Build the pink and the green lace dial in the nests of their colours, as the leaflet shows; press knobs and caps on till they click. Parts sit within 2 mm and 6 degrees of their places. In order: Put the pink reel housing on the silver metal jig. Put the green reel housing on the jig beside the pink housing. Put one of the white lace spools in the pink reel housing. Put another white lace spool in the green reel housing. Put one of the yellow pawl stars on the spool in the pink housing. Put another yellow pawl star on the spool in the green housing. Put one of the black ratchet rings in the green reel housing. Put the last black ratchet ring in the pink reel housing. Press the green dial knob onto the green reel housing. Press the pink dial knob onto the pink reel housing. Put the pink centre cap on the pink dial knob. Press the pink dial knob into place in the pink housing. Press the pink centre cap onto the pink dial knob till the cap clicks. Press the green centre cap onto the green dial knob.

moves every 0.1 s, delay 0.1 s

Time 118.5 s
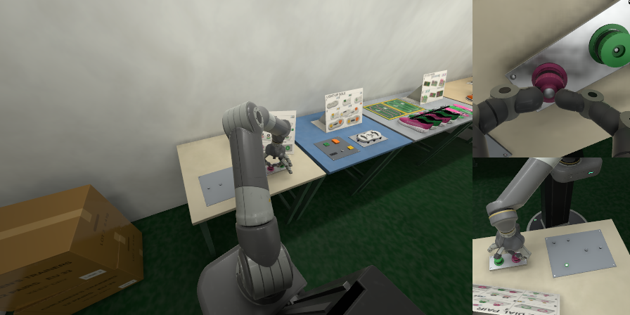C544 R556683423500600500597500475011t500480658i530615664m500514660r470615664e506564355

Rt500498500m500502500
Rt500497500m500503500
hold
Rt500500499i500505497m500504500r500504497
Rt500501500i500507495r500507495
Ri500507494m500502500r500508494
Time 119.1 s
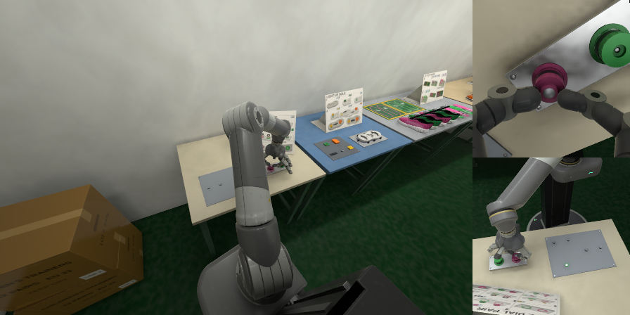C544 R556684423500600500597500475016t500478658i530618662m500517660r470617663e506564355

Rt500501500i500504496
R500499500t500501500i500505496r500502498
R500497500i500505496r500501499
R500494500i500505496r500501499
R500495500r500503497
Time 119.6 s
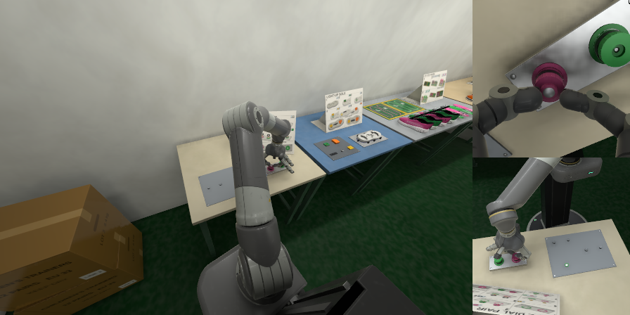C544 R556683423500600500597500476016t500479658i530624658m500519660r470622659e506563355

hold
R500500500
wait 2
Rt500505500m500495500r500503497
hold
Rm500495500
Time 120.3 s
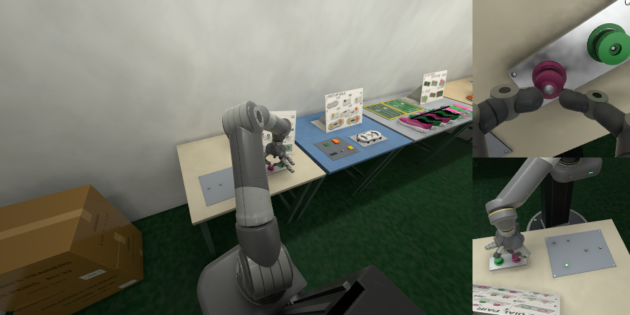C544 R557682423500600500597500475010t500482658i530625657m500516660r470622660e506563355

Rt500504500m500495500r500503497
Rt500503500m500495500
Rt500503500m500495500
Rt500504500m500495500
Rt500504500
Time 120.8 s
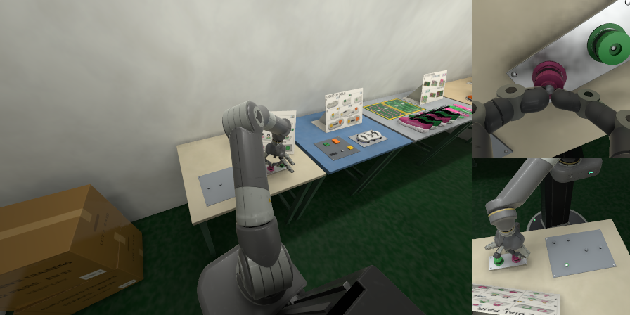C544 R557682423500600500597500475000t500486658i530625657m500509660r470621660e506563355

R500501500t500504500
R500504500t500500499m500498498
R500507500t500501498i500496503m500495497r500501499
R500508499t500501498i500494505r500499501
R500508499t500503499i500493506m500495498r500498501
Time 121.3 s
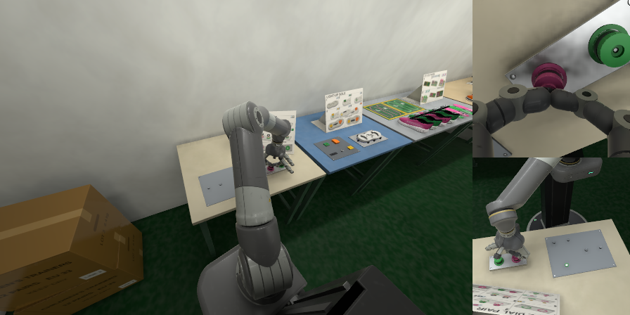C544 R557684424500600500597500475000t500488657i530621660m500507659r470619662e506564356

R499510500t500504499i500492506m500492497r500497502
R499511500t500505499i500492506r500494504
Ri500492506r500492506
R499504499i500492505r500492505
R499493499i500492505r500492505
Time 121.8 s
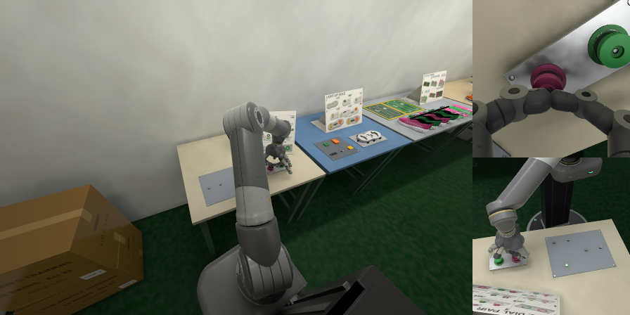C544 R557684424500600501597500475000t500489656i530612667m500507658r470613667e506564356

R499488500i500492505r500492505
R500491500t500504498i500492505m500492496r500492505
R500497500i500492504r500492505
Ri500495502r500493503
Ri500497501r500496502
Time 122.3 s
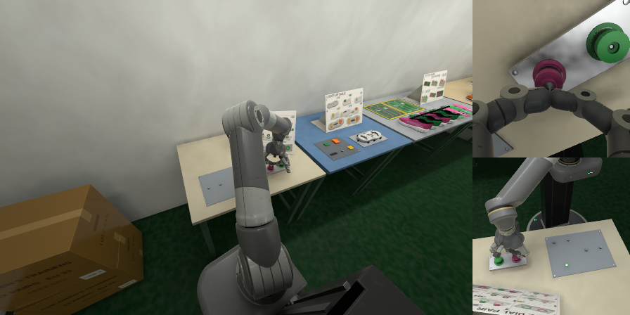C544 R557680423500600500597500475000t500489657i530598675m500507660r470600674e506562354

R500502500i500496501r500497501
R500507500r500497501
R500510500t500501500i500496502m500497499r500496502
R500511500t500500499i500505498r500504498
R500509499i500510495m500498498r500509495
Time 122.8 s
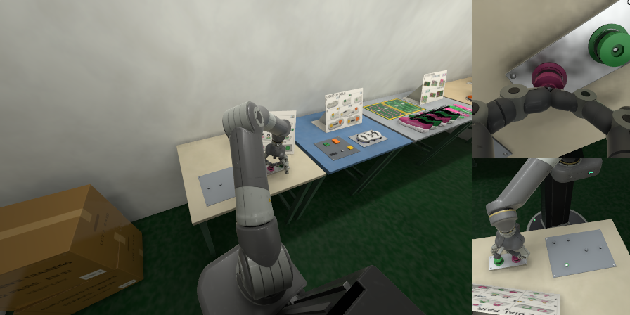C544 R557683424500600500597500475000t500488657i530595676m500507659r470596676e506564356

R500511499t500502499i500512494m500495498r500511494
R500513500t500504499i500505498m500493497r500504498
R500513500i500497502r500497502
R499513499t500504500i500493504r500493504
R499513499r500493503
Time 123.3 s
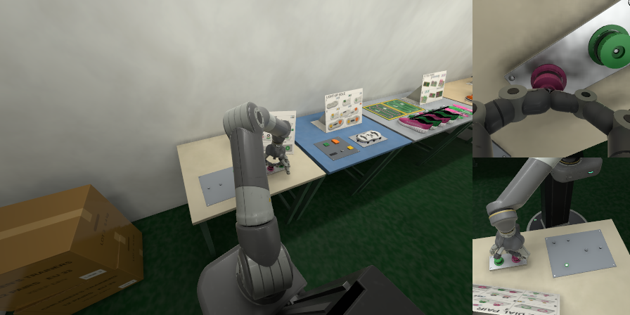C544 R557684424500600501597500475000t500488655i530602673m500507657r470602673e506564356

Ri500496502r500495502
hold
Ri500497501r500498501
R499506499501500499500t500503501i500501499m500494500r500502500
R499494498504500498500t500498502i500512493m500501501r500513494
R498489498509500497500t500493502i500524485m500509502r500523486
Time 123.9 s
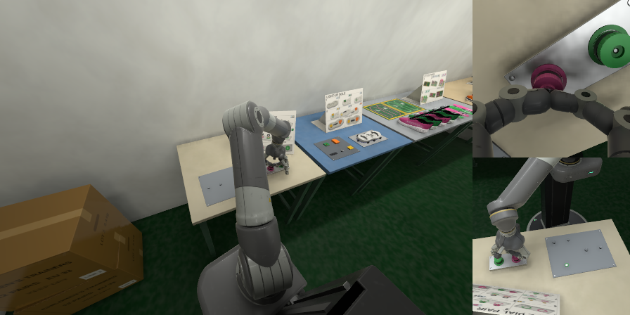C544 R557684423501600503597500475000t500488656i530597675m500507658r470597675e506563355

R499491498515500496500t500491502m500512501r500522485
R499497497517500496500t500493501i500515489r500517487
R499502498518500496500i500509493r500510492
R500503498514500496500
hold
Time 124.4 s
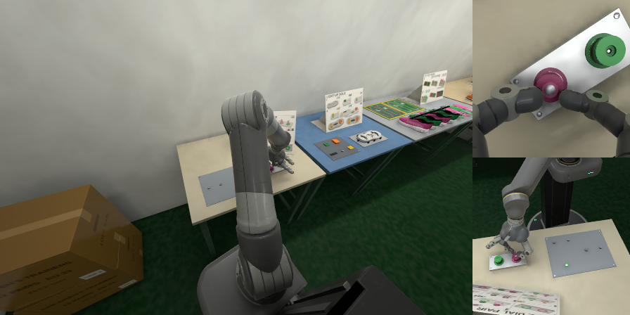C544 R556682423508594532597500476015t500480657i530624657m500519660r470625657e507550342

R500502499
R500505500
R501505500
R500504500
R499504500
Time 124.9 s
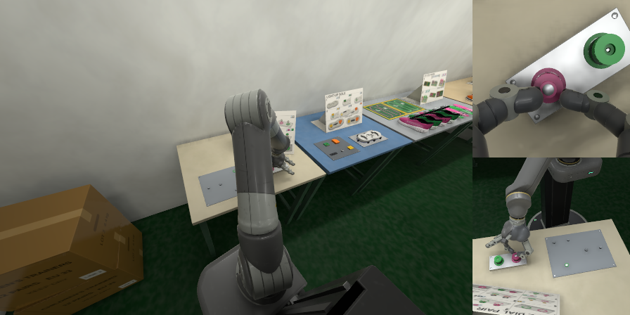C544 R556684423508594533597500476016t500479658i530625657m500519660r470625657e508550343

hold
hold
Rt500504500m500496500
Rt500505500m500495500
hold
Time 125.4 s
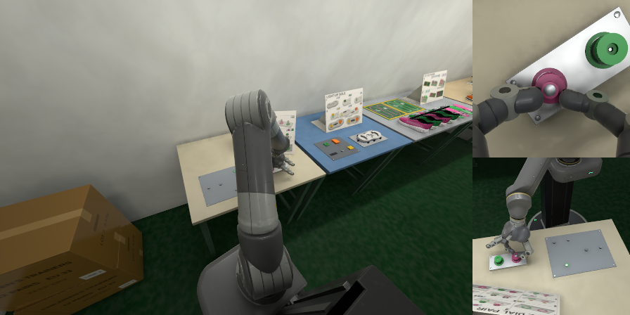C544 R556684423508594533597500476012t500481657i530625657m500516660r470625657e508550343

Rt500499500m500495500
Rt500501499m500497498r500499501
Rt500504497i500496503m500492495r500496503
Rt500508496i500492507m500489493r500492507
Rm500488493r500492507
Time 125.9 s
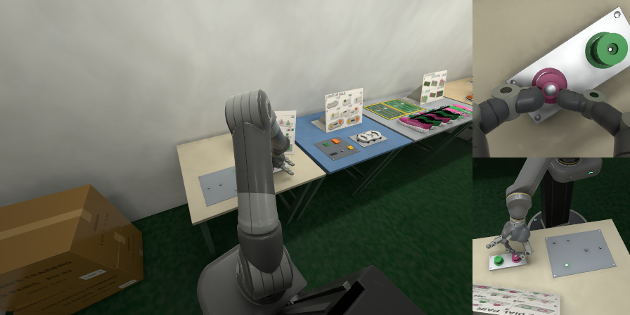C544 R556684423508594533597500476011t500481657i530623659m500515660r470622659e508550343

Rt500509496i500492506m500487493r500492506
R500502500i500492506r500492506
R500504500501500500500i500492506r500492505
R500504500505500499500i500492505r500492505
R500504500508500498500i500493505r500492505
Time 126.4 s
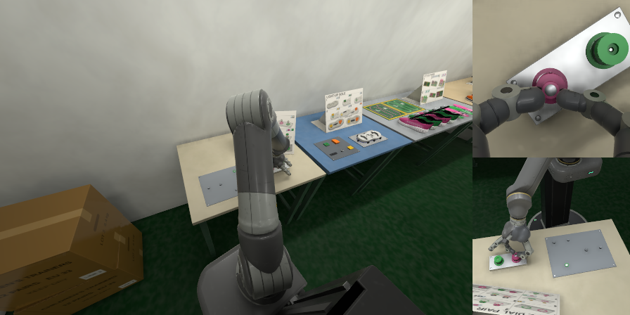C544 R556684423509593536597500476011t500481657i530610669m500515660r470609669e511549342

R500504500508500498500i500496502r500492505
R500504500507500498500i500496502r500493504
R500506498505501499500i500500499e527495493
R499510494e500502503
R499510495501500500500r500497501e473508511
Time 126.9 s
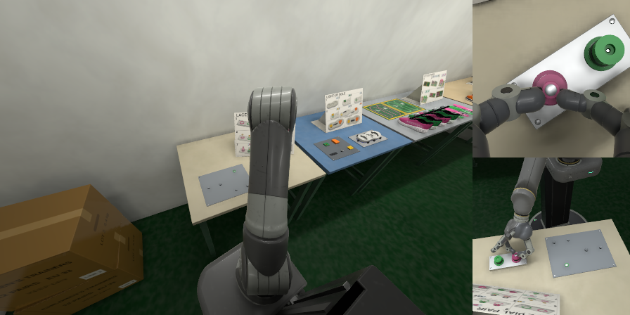C544 R556684422511588546597501475011t500481657i530600675m500516659r470600674e519545338

R500506500503500499500e462512512
R501504503504500498500e469512510
R501504503504500498500r500497501e480509507
R502504502503500499500e486507506
R502504502502500499500e490506505
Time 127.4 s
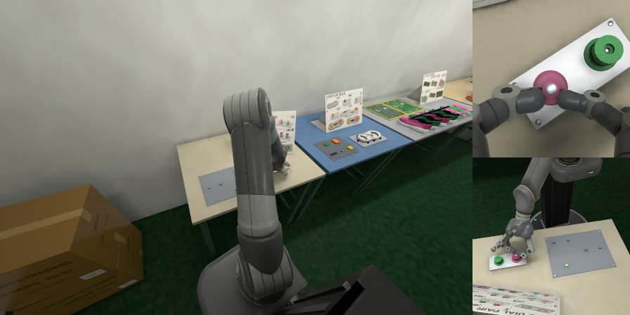C544 R556684422512585552597501476011t500482657i530601674m500516659r470596676e507548340

Re494504505
Rt500506498m500491496
R502502500t500502501i500508495m500500502r500502499
Rt500499502i500511493m500504503r500507497
R502501501i500512492r500509496
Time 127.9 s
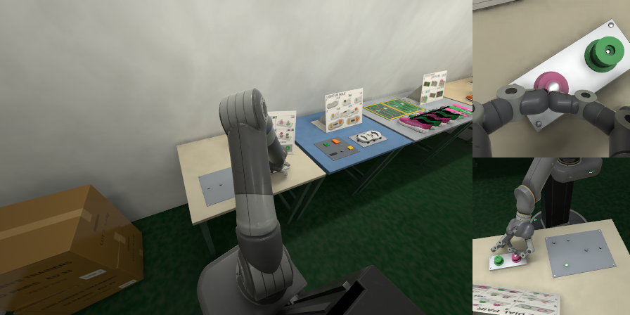C544 R556684422513584553597500476000t500486655i530603673m500506655r470596676e505549341

R502500501t500496502i500507495m500508503r500515492
R501498501t500493503i500509493m500510504r500521486
R501495501499500500500t500492502i500509493m500511503r500520486
R500494501497500501500t500493502m500508502r500512490
R500495500495500502500t500496501m500504501r500506494
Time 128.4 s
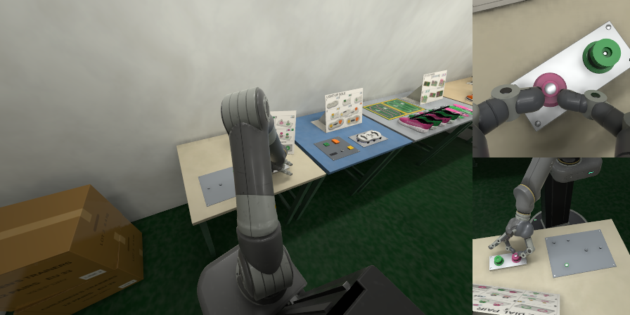C544 R556683422513585551597500476016t500479657i530615665m500519660r470622659e508547339

R500496502495500502500t500499500i500505496r500503497
R500497502494500501500i500505496
R500498502493500501500i500505496r500505496
R500499501489500503500i500505495r500505496
R501499502485500504500i500504496
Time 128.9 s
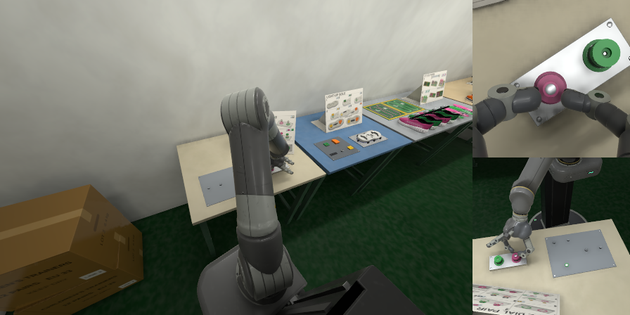C544 R556681423509592538597501476019t500478657i530621660m500520660r470623658e504550341

R501500502483500504500i500504496r500501499
R501500502483500504500r500501499
R501501501484499504500
R501502502485499504500
R501502503487500503500
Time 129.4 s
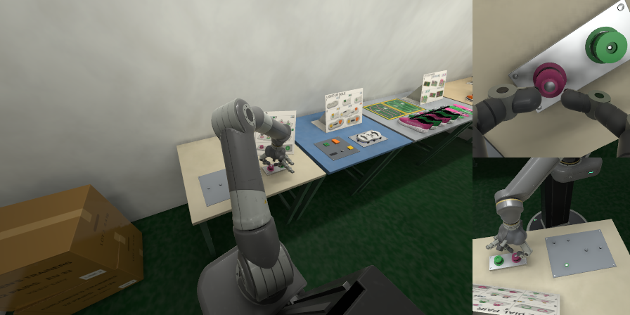C544 R556681423503599512597500476019t500478657i530621661m500520660r470623658e499560350

R502502502491500502500
R501501501495500501500
hold
hold
hold
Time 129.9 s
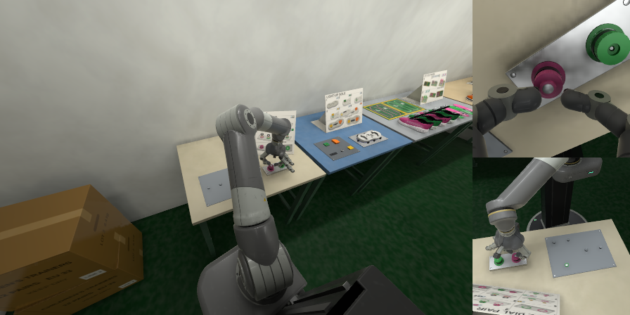C544 R557682423501600500597499475019t500478657i530621660m500520660r470623658e501567356

R499502501
R499503501
R499504501
R500504500
R500503500
hold
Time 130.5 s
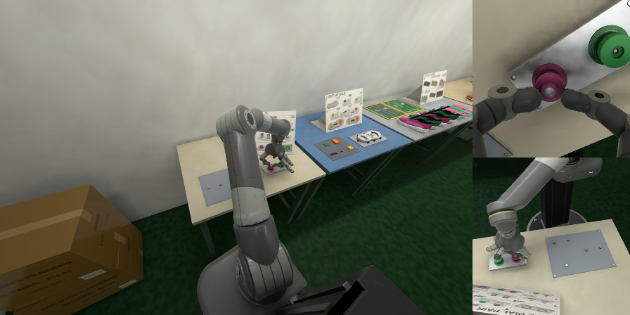C544 R557683424500600500597499475019t500478657i530621660m500520660r470623658e501567357

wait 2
Rt500505501i500504496m500495500
hold
Rm500495500
Rt500504500m500495500
Rt500499499m500499499
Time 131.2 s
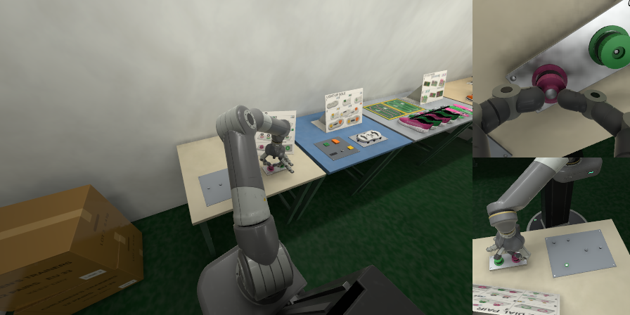C544 R556684424500600500597500475011t500482658i530620661m500516660r470623658e501568357

Rt500500498i500503498m500497498r500499500
R500500500i500501499m500498498r500498502
R500499500t500502499i500499500m500497499r500498502
R500498500
Ri500495504r500499500
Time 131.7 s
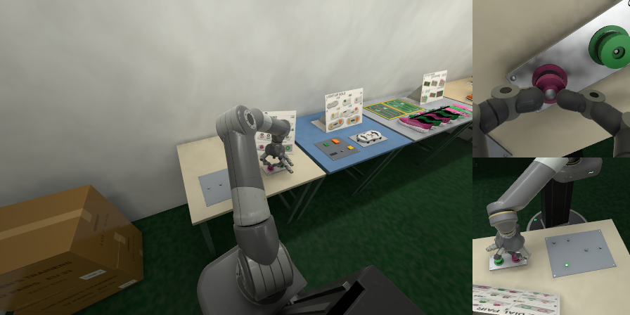C544 R556683424500600500597500475011t500481658i530620661m500515660r470620661e501567357

hold
hold
R500501499i500497502r500496503
R499502499
R499503499
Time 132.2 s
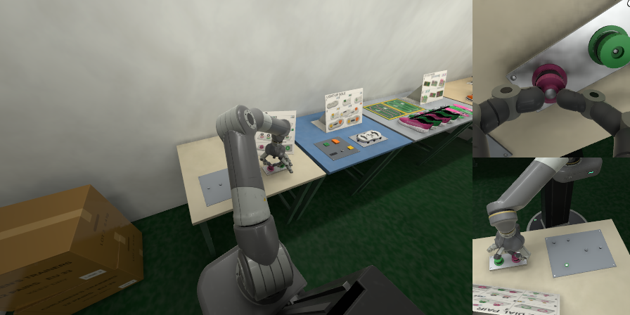C544 R556684424500600500597500475011t500481658i530615665m500515661r470617663e501567357

R500503500
R500503500
R500504500
hold
hold
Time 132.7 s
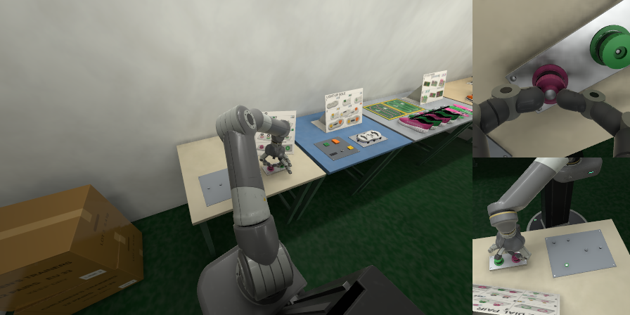C544 R556684424501600500597499475011t500481658i530614665m500515660r470614665e501568357

Rt500503499i500501499m500496498r500501499
R500503499501500500500t500504499i500500501m500494498r500499500
R500504499506500499500
R499504498511500498500i500498501r500499501
R499505498514500497500i500503498
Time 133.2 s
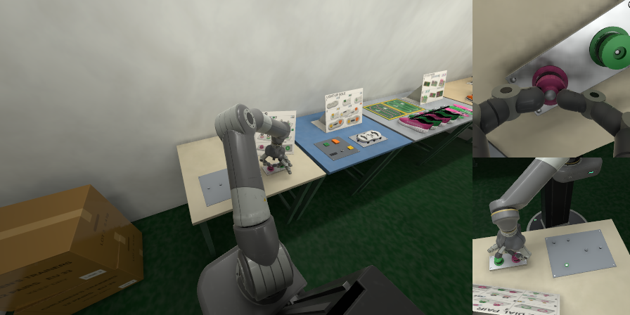C544 R556684424502600506597500476011t500481658i530615665m500515660r470613665e500566356

R499505498515500496500
R499505498515500496500e502481483
R500505498514500496500e507482485
R500505498509500498500t500504499i500502499m500493497r500498501e507489491
Rm500492497r500497502e504497498
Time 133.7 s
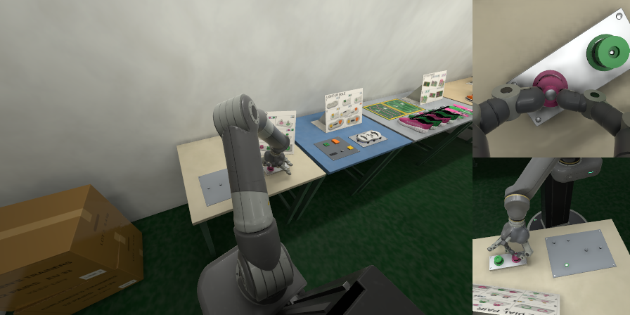C544 R556684424508594533597500476011t500481657i530617664m500516660r470613666e501554346

Rt500505498i500499501m500491496r500496503
Ri500497502m500490496r500496503
Rt500506498i500495503r500495503
Ri500496503m500489495
Rt500507498i500494504m500488495r500496502
Rt500507497i500493505m500487494r500495503
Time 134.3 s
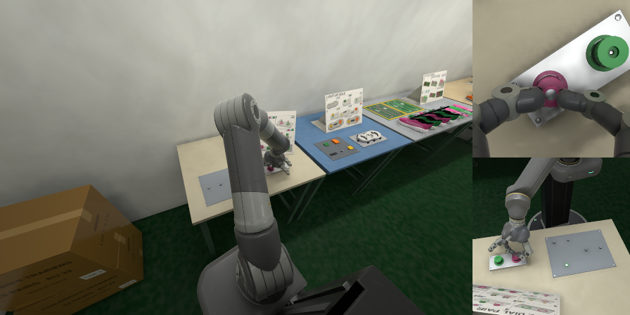C544 R556684424508594534597501476011t500481657i530612667m500516660r470606671e502554346

R500505499502500499500t500508497i500495503r500494503
R500505499506500498500i500495503m500486493r500494503
R499505499509500498500m500485493r500495503
R500504498508500498500i500495503r500495502e529486489
R500504499506500498500e527489491
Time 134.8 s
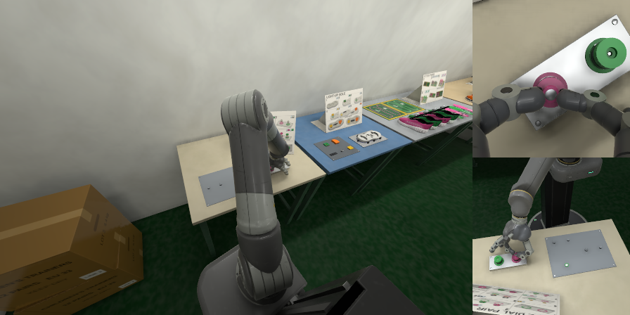C544 R556684424510589544597500476011t500481657i530604672m500516660r470598675e509548341

R500504499506501498500e519494494
R500504499504501499500e511497497
hold
hold
hold
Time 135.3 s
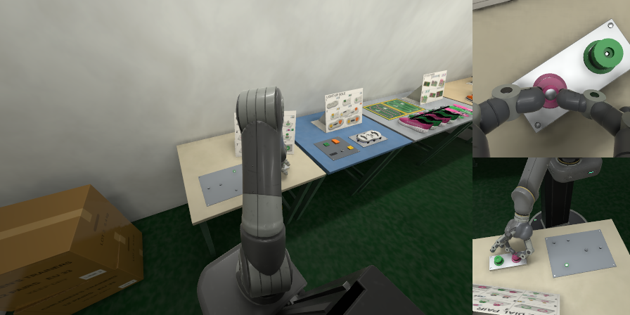C544 R556684423512587549597500475011t500481657i530601674m500516660r470595676e515546339

R500502500i500499500r500499501
R500501500t500507498m500488494r500500501
R500500500499500500500t500504499i500501499m500492496r500504499
R500499501498500500500t500503499i500504497m500494497r500509496
R500498501498500501500i500507495r500511494
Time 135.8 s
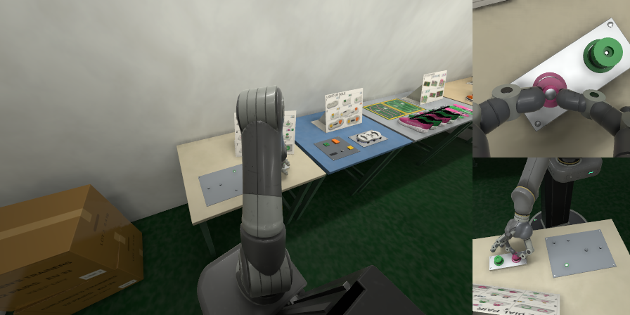C544 R556684423512587548597500475010t500481658i530601674m500515660r470597675e515546338

R500498501498500501500i500509495r500511493
Ri500508495r500509494
Ri500506497
Ri500503498r500504497
hold
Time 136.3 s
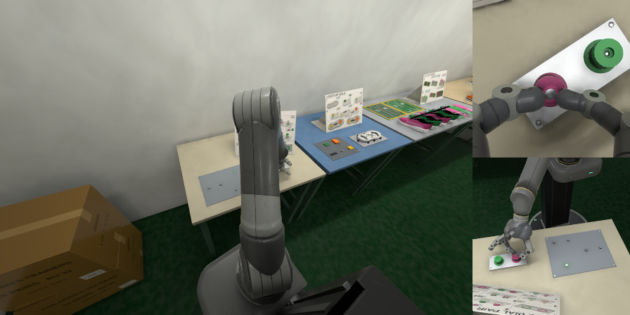C544 R556683423511588546597500476010t500481658i530612667m500515660r470611667e513546339

hold
R500500502496500500500
R500499502492500500500t500504498i500499501m500492496r500499501
R499500502490500499500i500497502r500497502
R500500501488500499500t500505498i500495503m500491495r500496503
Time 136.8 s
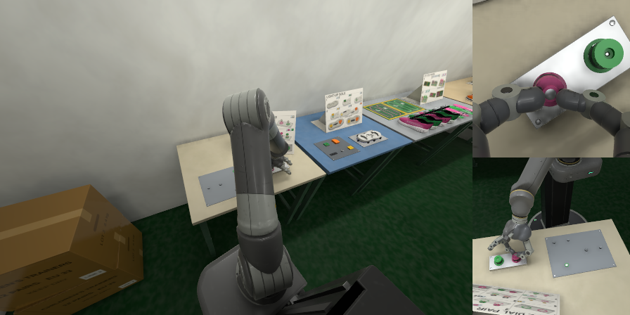C544 R556683423511592539597498476010t500481658i530612667m500515660r470612666e507549341

R500499502486500499500m500490495r500495503
R500500502488500499500t500506497i500495503m500489494r500495503
R500500501492500499500i500495503r500495503
R501500500495500499500t500507497i500495503m500488493r500495503
R500500500498500500500i500495503m500487493r500495503
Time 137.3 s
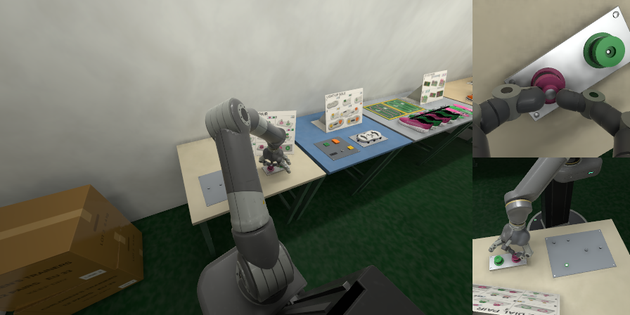C544 R556683423513597519597492476010t500482658i530604672m500515660r470605671e494559349

R500500501t500508496i500495503m500486492r500494503
Ri500495502r500494503
hold
R500500499i500496502m500485491r500496502
hold
R501500499
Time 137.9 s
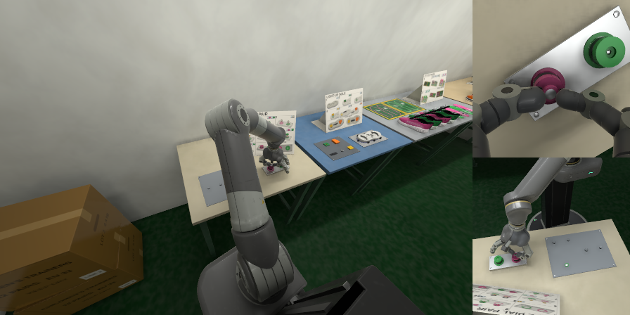C544 R556683423513597519597492477010t500482658i530598675m500515661r470598675e495559349

R501500498
Ri500498501r500498501
R500500499
hold
hold
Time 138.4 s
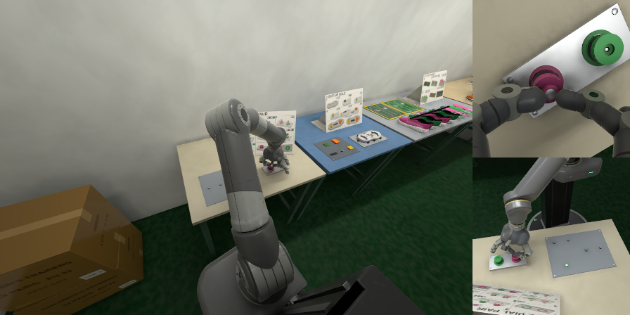C544 R557683423513597519597492477010t500482658i530595676m500515661r470595676e495559348

hold
R500499500
hold
hold
R500497500498500500500
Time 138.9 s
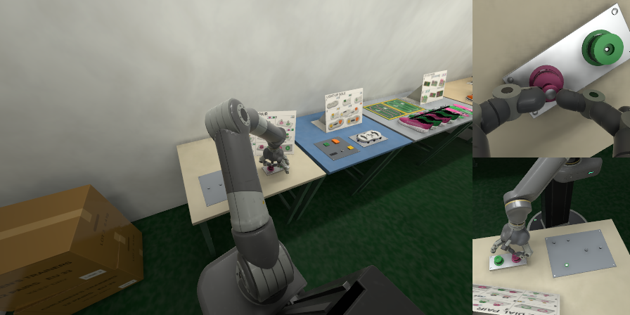C544 R557683423513597519597492477010t500482658i530595677m500515661r470595676e495559348

R500495501496500500500t500506497m500487492
R499493502493499500500t500505498m500489493
R499493503490499500500t500504498m500490494
R499494503490500500500t500504499m500491495
R500496502492500501500t500503499
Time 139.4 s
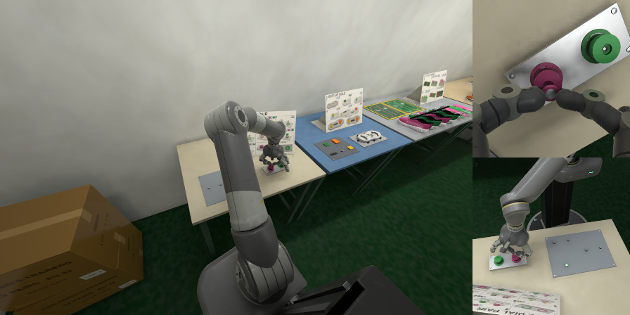C544 R556680423513599509597490478010t500482658i530595677m500515661r470595676e494562351

R500498500495500501500m500492495
hold
hold
R500504500t500503499i500501499m500493496r500501499
R500508500i500502499r500502499
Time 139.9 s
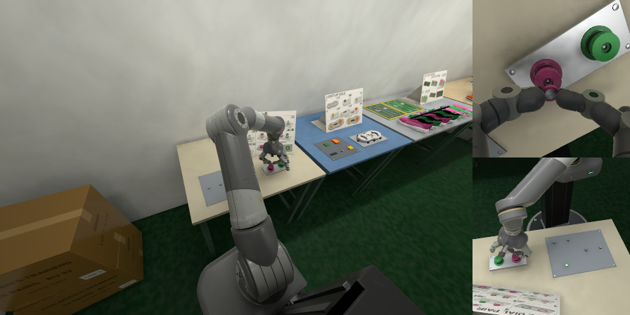C544 R556679424512599501597489479010t500482658i530595677m500515660r470595676e494565353

R500509500i500503498r500503499
R500508500r500503499
R500507499i500502499r500502499
R500506500i500502499
R500503500r500501499
